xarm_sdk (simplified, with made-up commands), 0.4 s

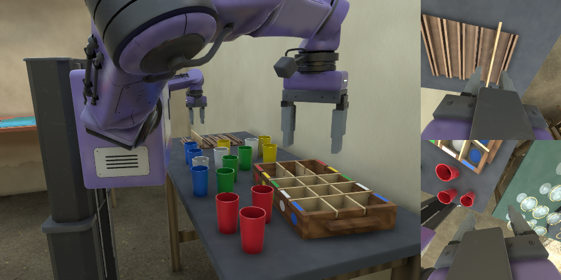R 399 -263 249, 0 0 -100, 74 -67 0, 75. L 226 691 122, 0 -1 -100, -98 -22 0, 42. Base. Camera 183 -761 384, 7 97 -24, 100 -8 -3
right.set_servo_cartesian([399.4, -262.7, 248.5, 179.9, -0.1, 48.0])
right.set_gripper_position(678)
left.set_servo_cartesian([226.3, 690.7, 121.6, -180.0, -0.4, -77.4])
left.set_gripper_position(384)
base.move(0.0, 0.0, 0.0)

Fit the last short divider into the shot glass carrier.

right.set_servo_cartesian([399.5, -263.1, 248.3, 179.9, 0.0, 48.0])
left.set_servo_cartesian([222.3, 701.8, 122.3, -180.0, -0.2, -77.4])
